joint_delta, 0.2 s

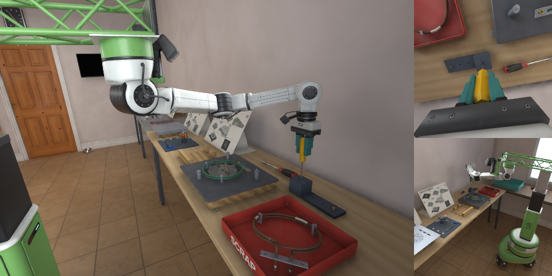R joints -23 76 72 69 -70 -101 -40, 903 -130 183, 0 0 -100, 3 100 0, 27. Torso joints 455. Base. Camera 281 -658 479, 37 88 -29, 91 -40 -5

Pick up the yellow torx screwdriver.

R499526477509484465489474 B500500500
